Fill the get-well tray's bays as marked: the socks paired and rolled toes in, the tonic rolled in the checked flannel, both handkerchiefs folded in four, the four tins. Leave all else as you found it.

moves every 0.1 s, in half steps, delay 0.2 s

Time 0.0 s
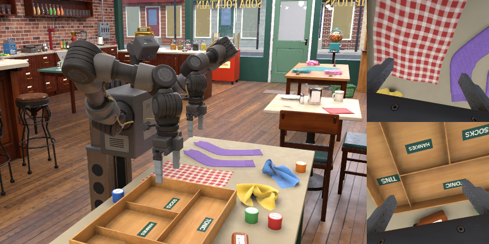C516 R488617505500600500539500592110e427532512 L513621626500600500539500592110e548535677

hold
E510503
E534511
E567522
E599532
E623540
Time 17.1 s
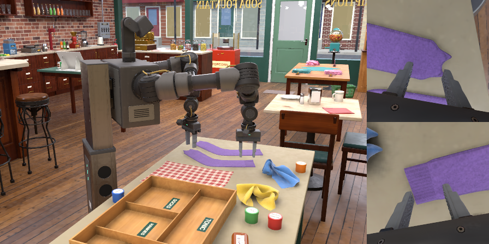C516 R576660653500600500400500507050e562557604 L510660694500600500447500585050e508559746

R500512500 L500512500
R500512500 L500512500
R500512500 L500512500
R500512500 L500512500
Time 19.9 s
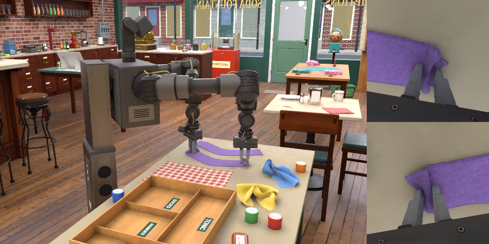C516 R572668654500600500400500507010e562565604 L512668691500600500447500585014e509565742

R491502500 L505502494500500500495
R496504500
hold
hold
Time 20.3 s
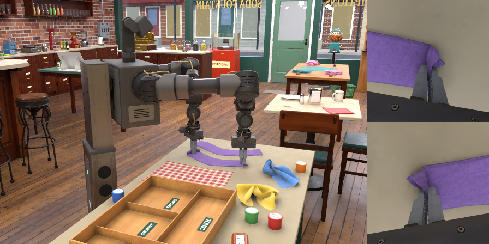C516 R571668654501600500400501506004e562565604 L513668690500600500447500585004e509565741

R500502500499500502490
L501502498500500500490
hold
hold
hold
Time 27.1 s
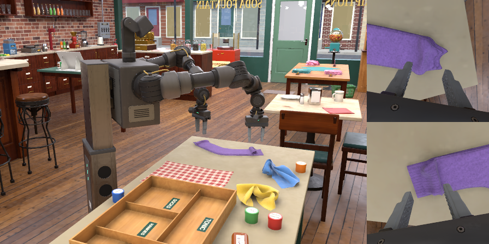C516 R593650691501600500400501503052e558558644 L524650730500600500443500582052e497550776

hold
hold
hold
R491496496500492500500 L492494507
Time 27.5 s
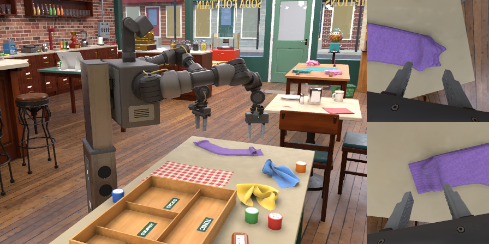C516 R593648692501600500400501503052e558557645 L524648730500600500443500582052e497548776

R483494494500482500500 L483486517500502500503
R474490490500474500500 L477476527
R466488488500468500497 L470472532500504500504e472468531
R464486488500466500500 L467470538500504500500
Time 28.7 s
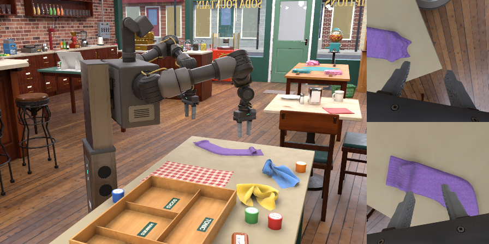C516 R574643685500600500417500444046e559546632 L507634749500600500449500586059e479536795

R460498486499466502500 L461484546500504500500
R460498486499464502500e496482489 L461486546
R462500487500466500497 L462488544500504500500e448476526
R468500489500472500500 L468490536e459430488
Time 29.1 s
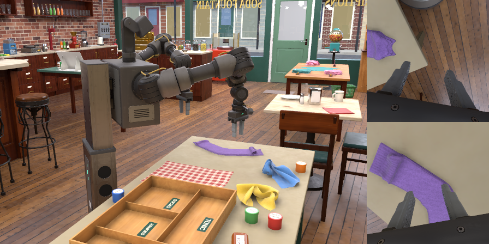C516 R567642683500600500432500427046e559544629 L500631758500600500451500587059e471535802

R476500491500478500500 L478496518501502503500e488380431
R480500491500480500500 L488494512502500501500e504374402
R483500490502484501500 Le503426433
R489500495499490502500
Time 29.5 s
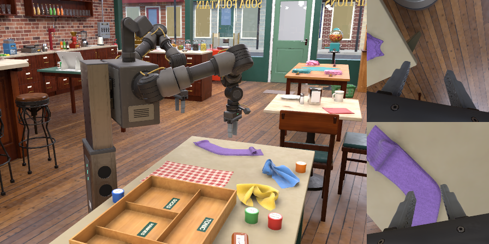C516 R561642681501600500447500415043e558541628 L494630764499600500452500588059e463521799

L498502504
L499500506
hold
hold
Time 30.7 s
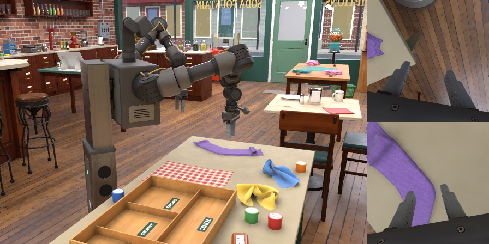C516 R559642680500600500452500412043e558540627 L494629764500600500452500588059e463512791

B500500528
R498500504 L496500503 B500500543
B500500555
R497498505 B500500564
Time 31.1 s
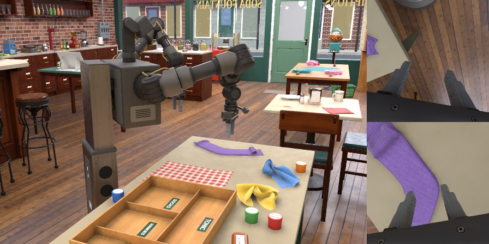C516 R558642687500600500457500410043e559540632 L489629768500600501448499585059e459512792

L497500501 B500500570
B500500574
L497500500500498500500 B500500573
R500500500 B500500570
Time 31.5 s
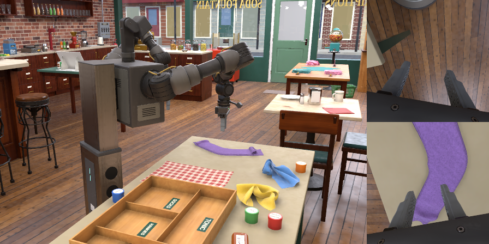C516 R550642716500600500478500402043e564540666 L465629780500600500430500571059e428512797

B500500565
L501500499 B500500556
R500500497 B500500545
B500500531
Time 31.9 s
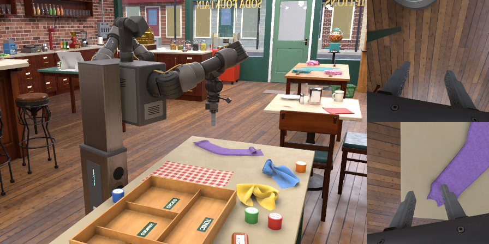C516 R539642740500600499497499400043e561541692 L442629785500600500417500556059e403512795

R502500496 L503498498 B500500515
R505500497 L506498498500502500500
hold
R502500499 L502500499
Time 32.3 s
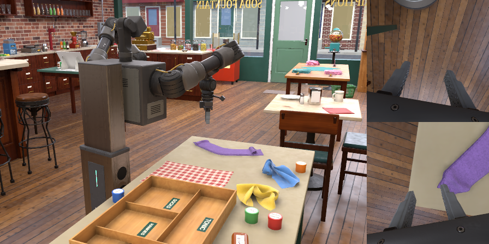C516 R534642746500600499503499400043e560541700 L435629786500600500414500551059e396512793

hold
hold
hold
hold
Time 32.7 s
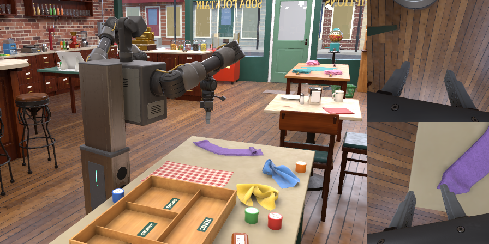C516 R534642746500600500503500400043e560541700 L436629786500600500414500552059e396512793

hold
R500494500 L500494500
R500482500e500482500 L500482500e500482500
R500464500e500466500 L500466500e500466500
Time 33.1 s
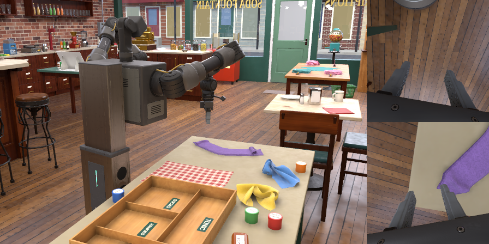C516 R535642746500600500503500400043e560540700 L436629786500600500414500552059e396512793

R499450498e500454500 L500450500e499452498
R499446498e499450498 L499446498e495450496
R500450500e499452498 L499450498e496452498
R500456500e500456500 L500458500e500458500
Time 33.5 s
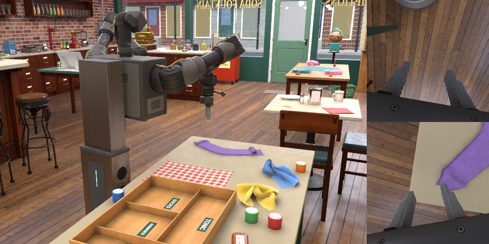C516 R535633745500600500503500400043e560532699 L436620786500600500414500552059e395503793

R500458500e500458500 L500458500e500458500
R500462500e501460502 L500460500e501460502
R500472500e501466504 L500470500e507466507
R500486500
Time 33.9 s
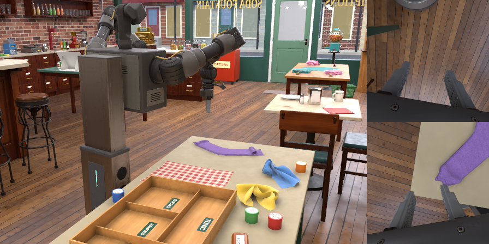C516 R535625746500600500503500400043e560525699 L436612786500600500414500552059e395496792

hold
hold
hold
hold
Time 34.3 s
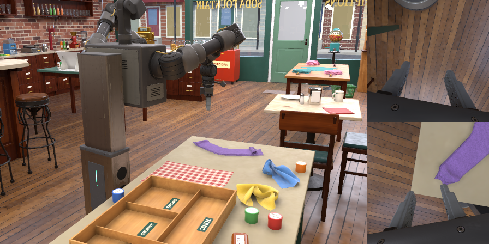C516 R535622746500600500503500400043e560520700 L436609786500600500414500552059e396492793

R498500497500498500497
R494504492500492500500
R491508487500486500500
R484514480500478500500
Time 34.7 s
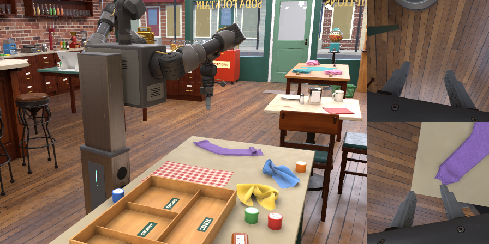C516 R534622745500600500506500400040e560521700 L436609786500600500414500552059e396492793

R479520473500470500500
R477524470500466500500
R478528472500466500500
R478536472501466502500
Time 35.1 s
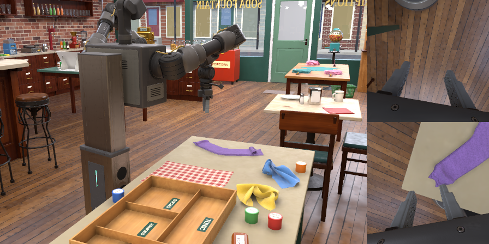C516 R530626740500600500525500403040e561522700 L436609786500600500414500552059e396492793

R477544470501468502500
R478554472500468500500
R479566473500470500500e508564512
R485576481500478500500e508578512
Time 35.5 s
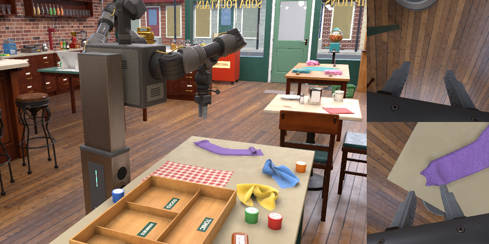C516 R526634735500600500544500410040e561526700 L436609786500600500414500552059e396492793

R491582487500486500500e511590505
R495586493e506592505
R499584498
R500566500
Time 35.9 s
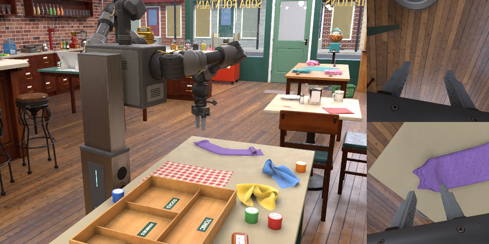C516 R523652731500600500557500418040e563546703 L436609786500600500414500552059e396492793

R499548498
R498522501
hold
hold
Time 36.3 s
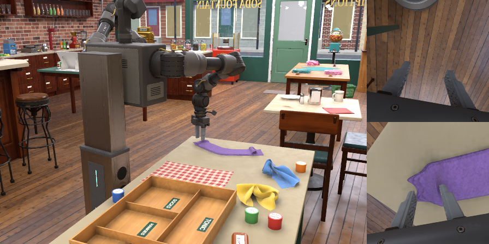C516 R523662731500600499557500418040e562554704 L436609786500600500414500552059e396492794

hold
hold
hold
R499498503
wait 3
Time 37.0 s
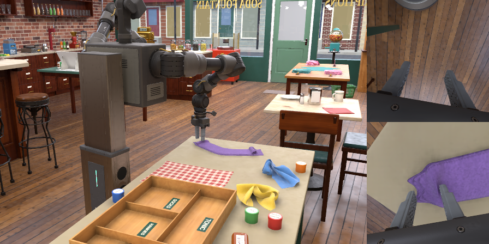C516 R523663731500600500557500418040e562555704 L436609786500600500414500552059e396492794

R500504500499500498500
R501508497495500496500
R501510497492500496500
R501510497494500495500
R502512499495500496500e490514510
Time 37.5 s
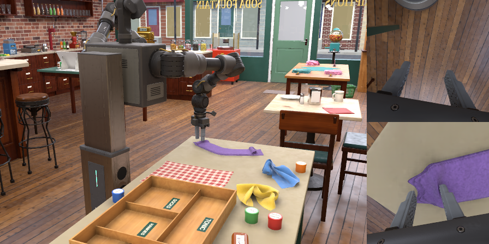C516 R523664731502600498557497418040e560556706 L436609786500600500414500552059e396492794

R501512497e497522499
R502512499e499524496
R500512500e501522494
R500512500
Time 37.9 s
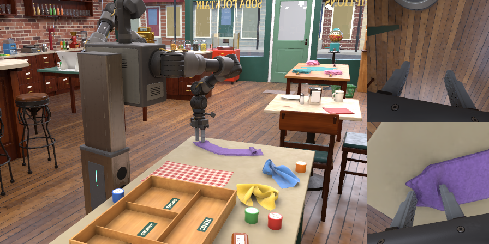C516 R523666731504600495557493418040e559560707 L436609786500600500414500552059e396492794

R500512500
R500500500
hold
hold
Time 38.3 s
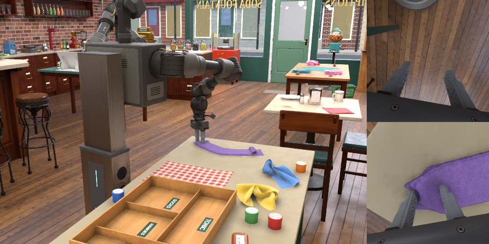C516 R523668731504600495557494418040e560561706 L436609786500600500414500552059e397492794

hold
hold
hold
R500500500500500500490
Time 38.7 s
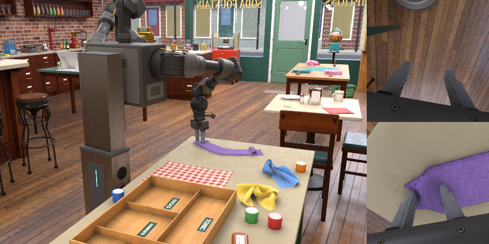C516 R523667731504600495557494418040e560561706 L436609786500600500414500552059e397492794

R502502496
R505502494500500500490
R506502491501500502490
R506502491501500502490
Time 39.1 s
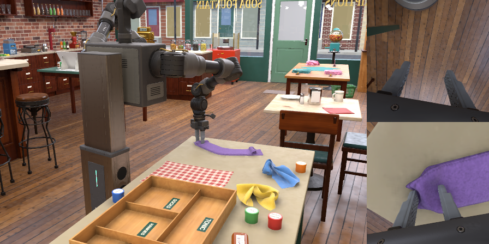C516 R524667731504600495557493418030e560561706 L436609786500600500414500552059e396492794

R506502491503500501490
R508502490503500501490
R506502491501500502495
R506502491501500502495
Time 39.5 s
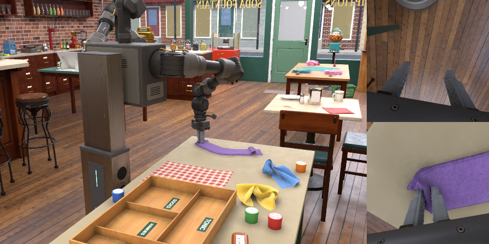C516 R525667729503600496557495418010e562561703 L436609786500600500414500552059e396492794

R504502492
hold
hold
R500502500500500500490
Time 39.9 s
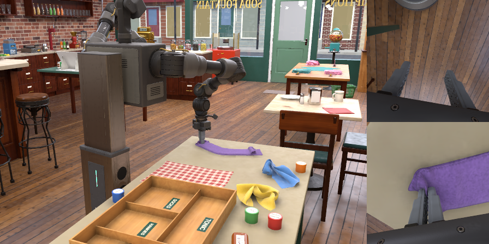C516 R526667728503600497557496418004e563561701 L436609786500600500414500552059e396492794

hold
hold
hold
R501498497506500505500
R501492497512500511500
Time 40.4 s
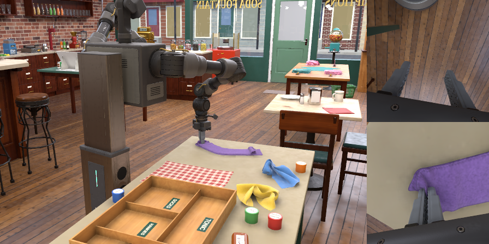C516 R526667728503600497557496418003e563561701 L436609786500600500414500552059e396492794

R502486496521500517500
R504482495526498521500
R503482493530498523500
R504484495530500523500
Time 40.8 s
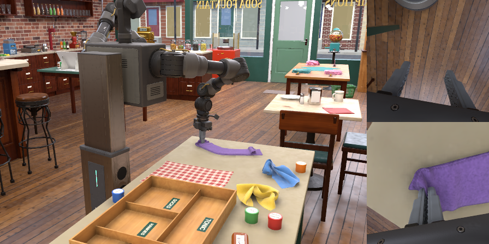C516 R526666728496600505557506418003e568561694 L436609786500600500414500552059e396492794

R505486494530502523500
R504488492532500522500
R506488491532500522500
R508490490530500523500
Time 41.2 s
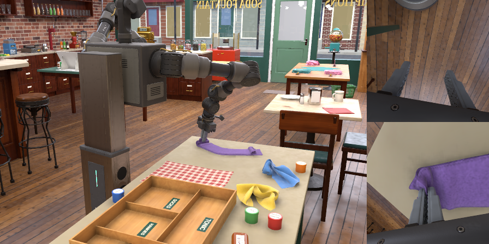C516 R527662726480594527553534423003e579565667 L436609786500600500414500552059e396492794

R506492491525500519500
R505494494518500512500
R501498497509500506500
R500500500
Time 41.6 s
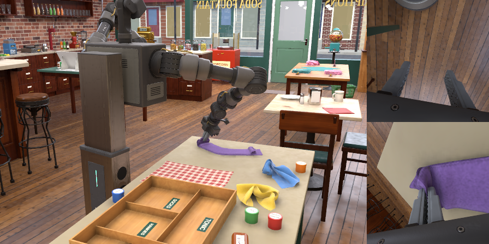C516 R528661724468584545548555431003e581568649 L436609786500600500414500552059e396492794

hold
hold
hold
hold
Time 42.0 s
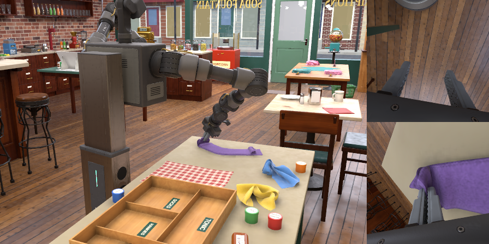C516 R529660724467582546547557433003e581569648 L436609786500600500414500552059e396492794

R502498496508500504500e500500483
R506500491514502510500
R512504482520502515500
R516504477524500517500
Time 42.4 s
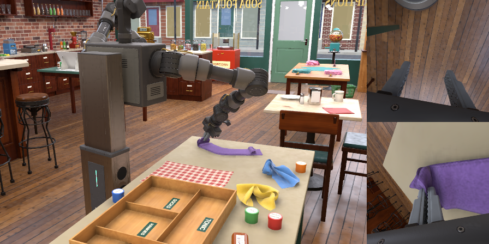C516 R529660723465579550545561435003e581569645 L436609786500600500414500552059e397492794

R519508475522500514500
R518512477518500512500
R512512482513500508500
R508510490
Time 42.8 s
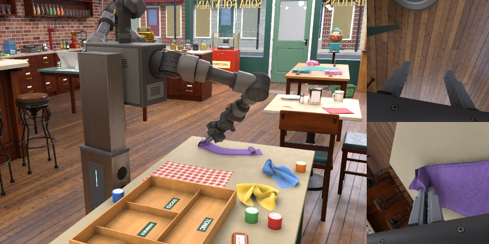C516 R532662719458568560539573444003e580572635 L436609786500600500414500552059e397492794

R504506495
R501504497501500502500
hold
R500500500500500500500
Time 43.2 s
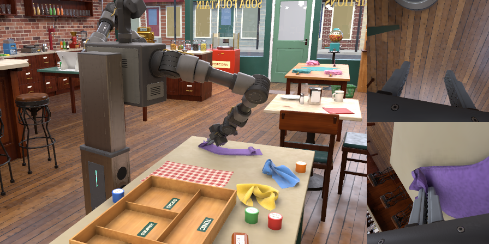C516 R534664717456564563536577447003e579574631 L436609786500600500414500552059e396492794

hold
hold
hold
R497496502500500500510
R496492505500500500521
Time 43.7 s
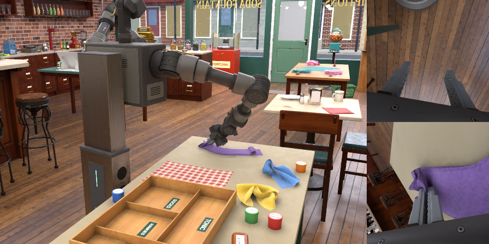C516 R534664717456564563536577447003e579574631 L436609786500600500414500552059e397492794

R495490506
R495490506
R498492501
R502492496
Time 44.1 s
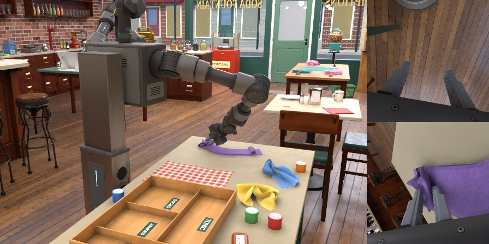C516 R533662718456564563536577447024e579573632 L436609786500600500414500552059e397492794

R508488490
R511482485
R515478480
R516478477
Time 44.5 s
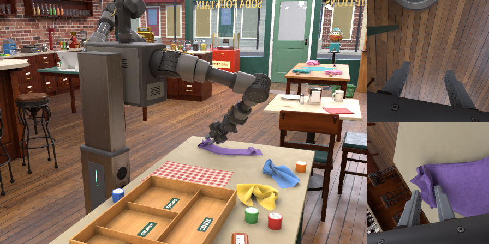C516 R534660717456564563536577447024e580572630 L436609786500600500414500552059e397492794

R514480478
R511482485
R506490491
hold
